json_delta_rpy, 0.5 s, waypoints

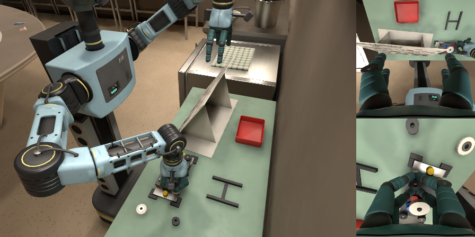R 447 -238 61, 0 0 -100, -95 -32 0, 0, tips 19 -7 130, 19 6 130, -19 8 131, -19 -7 130. L 491 87 401, 0 0 -100, 0 -100 0, 112, tips 19 66 131, 19 -66 131, -19 -66 131, -19 66 131. Base. Camera 637 -611 729, -30 68 -67, 93 37 -5

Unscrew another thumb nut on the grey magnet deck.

{"right": {"position": {"x": 0.1, "y": 0.1, "z": 0.3}, "rotation": {"roll": -0.2, "pitch": -0.1, "yaw": -79.1}, "grip": 0.08, "thumb": {"thumb_x": -0.1, "thumb_y": -4.6, "thumb_z": 0.6}, "index": {"index_x": 0.0, "index_y": 6.9, "index_z": 2.2}, "middle": {"middle_x": 0.0, "middle_y": 4.0, "middle_z": 0.3}, "ring": {"ring_x": 0.0, "ring_y": -5.5, "ring_z": 1.0}}, "left": {"position": {"x": -0.6, "y": 0.4, "z": 0.5}}, "base": {"forward": 0.3, "left": 0.1, "turn_left": 0.0}}
